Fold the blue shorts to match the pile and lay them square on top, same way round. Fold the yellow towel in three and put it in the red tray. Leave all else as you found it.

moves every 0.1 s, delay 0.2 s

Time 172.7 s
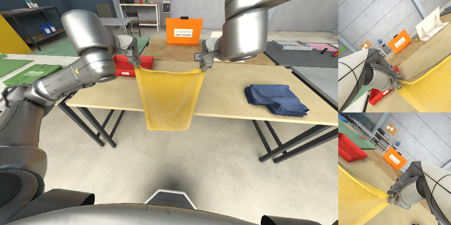C549 R535557363504592539495462592000t517539635i524554635m506554636r489551632e600475285 L464557371504592539480539410000t517456636i526444636m507444636r489448631e381566319 E506549

Rt505536483 L501500499t505462482
Rt505536483 Lt505462482
Rt505536483 Lt505462482 B501500500
Rt505536483 Lt505462482 B506500500
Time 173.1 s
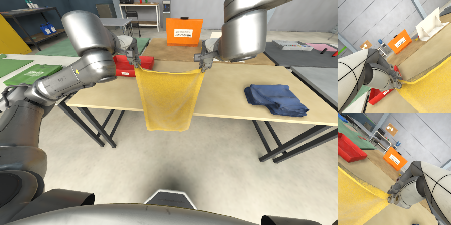C549 R534557363504592539495462592000t517539635i524554635m506554636r489551632e600475285 L464557371504592539480539410000t517456636i526444636m507444636r489448631e381567319 E506549

Rt505536483 Lt505462482 B515500500
Rt505536483 Lt505462482 B524500500
Rt505536483 Lt505462482 B531500500
Rt505536483 Lt505462482 B538500500
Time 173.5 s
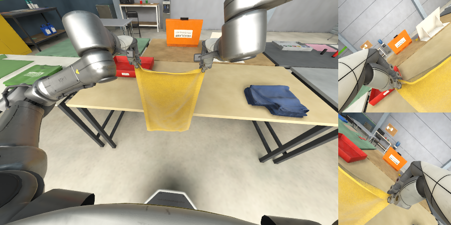C548 R534557364504592539495461592000t517539635i524554635m506554636r489551632e600476289 L464557372504592539480539410000t517456636i526444636m507444636r489448631e381567322 E506549

Rt505536483 Lt505462482 B544500500
Rt505536483 Lt505462482 B549500499
Rt505536483 Lt505462482 B553500499
Rt505536483 Lt505462482 B556500500
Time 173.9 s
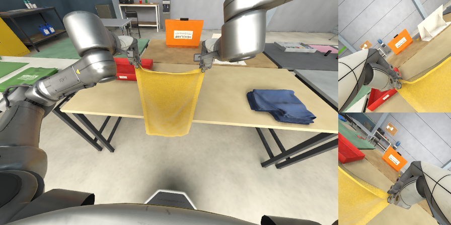C549 R534557364504592539495462592000t517539635i524554635m506554636r489551632e600476286 L464557372504592539480539410000t517456636i526444636m507444636r489448631e381567319 E506549

Rt505536483 Lt505462482 B557500500
Rt505536483 Lt505462482 B557500500
Rt505536483 Lt505462482 B555500500
Rt505536483 Lt505462482 B552500500
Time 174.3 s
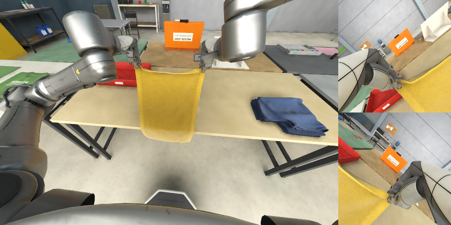C549 R534557364504592539495462592000t517539635i524554635m506554636r489551632e600476286 L464558372504592539480539410000t517456636i526444636m507444636r489448631e381567319 E506549

Rt505536483 Lt505462482 B549500499
Rt505536483 Lt505462482 B544500499
Rt505536483 Lt505462482 B538500500
Rt505536483 Lt505462482 B531500500
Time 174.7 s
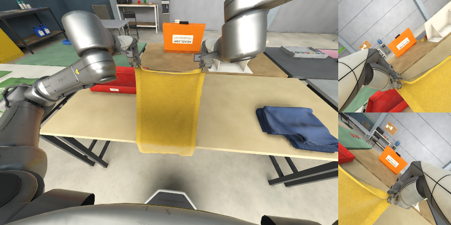C549 R534557363504592539495462592000t517539635i524554635m506554636r489551632e600475285 L464557371504592539480539410000t517456636i526444636m507444636r489448631e381566319 E506549

Rt505536483 Lt505462482 B524500500
Rt505536483 Lt505462482 B515500500
Rt505536483 Lt505462482 B507500500
Rt505536483 Lt505462482
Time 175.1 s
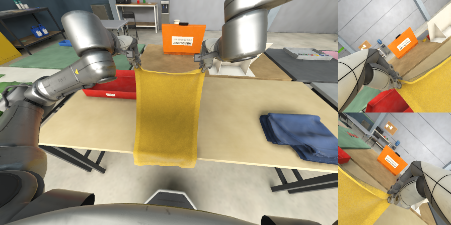C549 R534557363504592539495462592000t517539635i524554635m506554636r489551632e600475285 L464557371504592539480539410000t517456636i526444636m507444636r489448631e381566319 E506549

Rt505536483 Lt505462482
Rt505536483 Lt505462482
Rt505536483 Lt505462482
Rt505536483 Lt505462482
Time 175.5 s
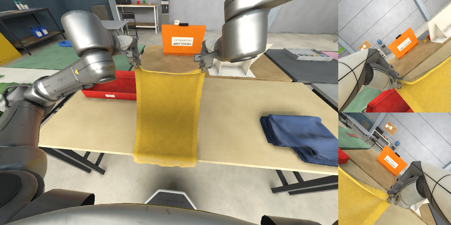C549 R534557363504592539495461592000t517539635i524554635m506554636r489551632e600475285 L464557371504592539480539410000t517456636i526444636m507444636r489448631e381566319 E506549

Rt505536483 Lt505462482
Rt505536483 Lt505462482
Rt505536483 Lt505462482
Rt505536483 Lt505462482
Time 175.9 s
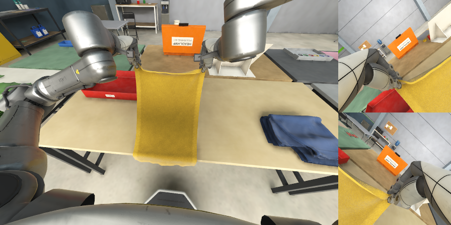C549 R534557363504592539495462592000t517539635i524554635m506554636r489551632e600476285 L464558371504592539480539410000t517456636i526444636m507444636r489448631e381567319 E506549

Rt505536483 Lt505462482
Rt505536483 Lt505462482
Rt505536483 Lt505462482
Rt505536483 Lt505462482
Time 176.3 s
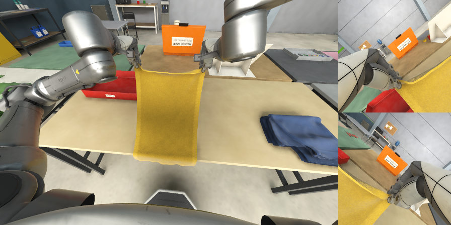C549 R534557363504592539495461592000t517539635i524554635m506554636r489551632e600476286 L464557371504592539480539410000t517456636i526444636m507444636r489448631e381567319 E506549

Rt505536483 Lt505462482
Rt505536483 Lt505462482
R502504505t505536483 L501503505t505462482
R503509514t505536483 L501509514t505462482
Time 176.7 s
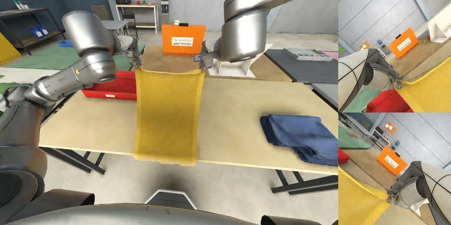C549 R534557363504592539495462592000t517539635i524554635m506554636r489551632e600476286 L464557371504592539480539410000t517456636i526444636m507444636r489448631e381567319 E506549

R504513519499500500500t505536483 L502513520499500500500t505462482
R505513521499501501500t505536483 L501513521t505462482
R505513520499501501500t505536483 L501512519499500500500t505462482
R504512518t505536483 L502511518t505462482
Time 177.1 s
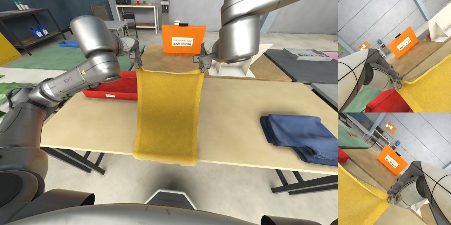C549 R535560368505592538495462592000t517539635i524554635m506554636r489551632e600478289 L464561377504592538480538410000t517456636i526444636m507444636r489448631e382569319 E506549

R504512518t505536483 L502511519t505462482
R504512519500500501500t505536483 L502512520500500500500t505462482
R504512520499500501500t505536483e494510514 L501513520499500500500t505462482
R504512520t505536483 L502513519t505462482
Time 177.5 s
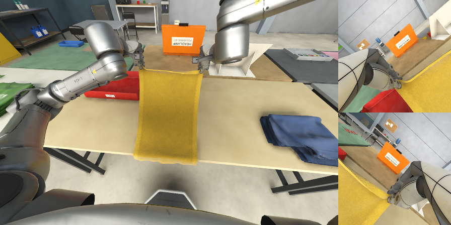C549 R537567378504593537496463593000t517539635i524554635m506554636r489551632e599484296 L465567386504593537480537409000t517456636i526444636m507444636r489448631e384573320 E506549

R504511519t505536483 L502512519500500500500t505462482
R504512519500501500500t505536483 L502512519t505462482
R503512520499501501500t505536483 L502511520500499500500t505462482
R503512520t505536483 L502511520499500500500t505462482
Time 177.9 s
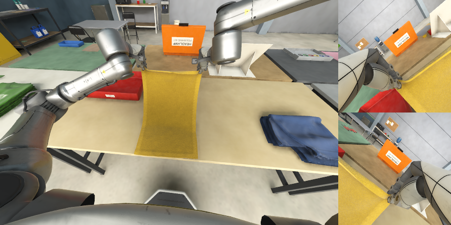C549 R538572385504593535497465593000t517539635i524554635m506554636r489551632e597487299 L465572393504593535480535409000t517456636i526444636m507444636r489448631e386575320 E506549

R504512520t505536483 L502511520t505462482
R503512519500500500500t505536483 L502512519500500500500t505462482
R503511519t505536483 L502512519500500500500t505462482
R503511519499500500500t505536483 L502511519t505462482
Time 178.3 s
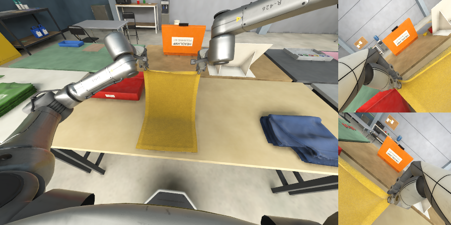C549 R539578395503594534498466594000t517539635i524554635m506554636r489551632e594493306 L466578403504594534480534408000t517456636i526444636m507444636r489448631e390578322 E506549

R503511520t505536483 L502511520499500500500t505462482e510501506
R503512520t505536483 L503512520t505462482e511500507
R503512520500500501500t505536483 L503511520t505462482
R503512520t505536483 L502510520500500500500t505462482
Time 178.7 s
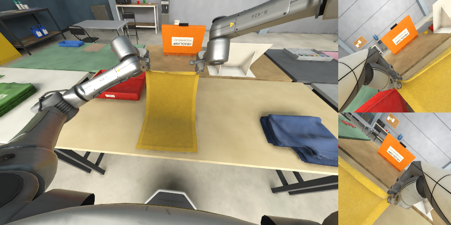C549 R540583403504595532498468595000t517539635i524554635m506554636r489551632e592497310 L467583411504594533480533408000t517456636i526444636m507444636r489448631e393579323 E506549

R503511520500500500500t505536483 L502511520t505462482
R503511520499500500500t505536483 L502512519t505462482
R503511520t505536483e488517513 L502511520500500501500t505462482
R503511520t505536483 L503511520t505462482
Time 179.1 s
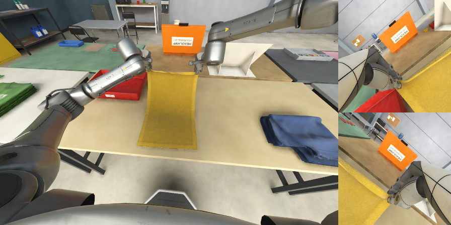C549 R541588412503595532498469595000t517539635i524554635m506554636r489551632e588505315 L468588421504595531480531407000t517456636i526444636m507444636r489448631e398579326 E506549

R503511520500500500500t505536483 L503510520499500500500t505462482
R503511520t505536483 L502511520t505462482
R503511520t505536483 L502511520t505462482
R503511519500500500500t505536483 L502511519500500500500t505462482
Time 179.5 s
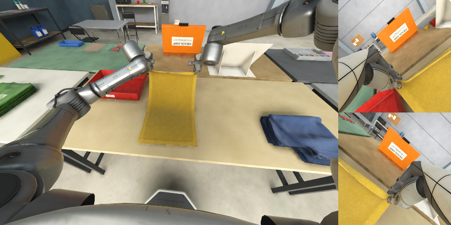C549 R542593420503595530498470595000t517539635i524554635m506554636r489551632e585509319 L469593428503595530480530407000t517456636i526444636m507444636r489448631e403580328 E506549

R502507513t505536483 L502506513t505462482
R502501505500500501500t505536483 L501501505t505462482
Rt505536483 Lt505462482
Rt505536483 Lt505462482
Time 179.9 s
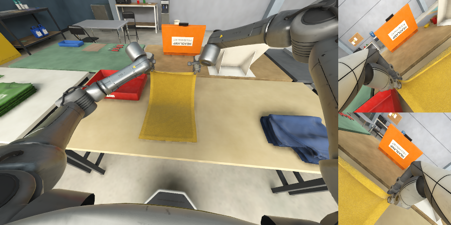C549 R543598428503596529498471596000t517539635i524554635m506554636r489551632e583517322 L469598436503596529480529406000t517456636i526444636m507444636r489448631e408580330 E506549

Rt505536483 Lt505462482
R500500498t505536483 Lt505462482
Rt505536483 Lt505462482
Rt505536483 Lt505462482
